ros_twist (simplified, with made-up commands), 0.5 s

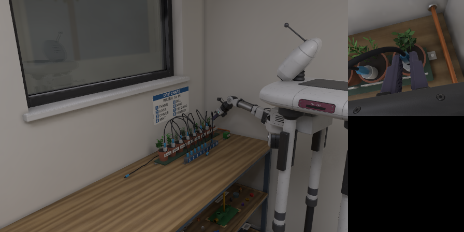R 980 -313 1001, 68 14 -72, 21 -98 1, 13. Base. Camera -487 1255 1660, 75 -60 -28, -63 -77 -3

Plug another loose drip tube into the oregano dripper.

twist: {linear: {x: -0.001, y: 0.000, z: -0.045}, angular: {x: 0.00, y: 0.00, z: 0.00}}
gripper: {position: 0.000}
cmd_vel: {linear: {x: 0.000, y: 0.000}, angular: {z: 0.000}}
